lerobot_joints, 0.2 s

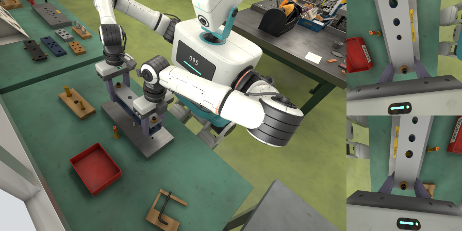R joints 119 37 -104 110 -67 86 -25, 404 -136 96, 0 0 -100, 100 8 0, 56. L joints 119 27 -103 108 -65 83 -9, 387 79 96, 0 1 -100, -100 -8 0, 56. Torso joints 222. Base. Camera 631 392 647, -48 -44 -76, -77 63 12
{"right_j1.pos": 118.7, "right_j2.pos": 36.8, "right_j3.pos": -104.0, "right_j4.pos": 109.8, "right_j5.pos": -67.2, "right_j6.pos": 86.0, "right_j7.pos": -25.1, "right_grip.pos": 44, "left_j1.pos": 119.5, "left_j2.pos": 26.8, "left_j3.pos": -103.2, "left_j4.pos": 108.2, "left_j5.pos": -64.9, "left_j6.pos": 83.5, "left_j7.pos": -8.8, "left_grip.pos": 44, "t1.pos": 222.4, "forward.pos": 0.0, "left.pos": 0.0, "turn_left.pos": 0.0}

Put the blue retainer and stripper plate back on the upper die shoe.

{"right_j1.pos": 119.0, "right_j2.pos": 36.8, "right_j3.pos": -104.3, "right_j4.pos": 110.1, "right_j5.pos": -67.2, "right_j6.pos": 85.7, "right_j7.pos": -24.8, "right_grip.pos": 36, "left_j1.pos": 119.5, "left_j2.pos": 27.1, "left_j3.pos": -103.1, "left_j4.pos": 108.7, "left_j5.pos": -64.9, "left_j6.pos": 83.2, "left_j7.pos": -8.5, "left_grip.pos": 36, "t1.pos": 223.8, "forward.pos": 0.1, "left.pos": 0.0, "turn_left.pos": 0.0}
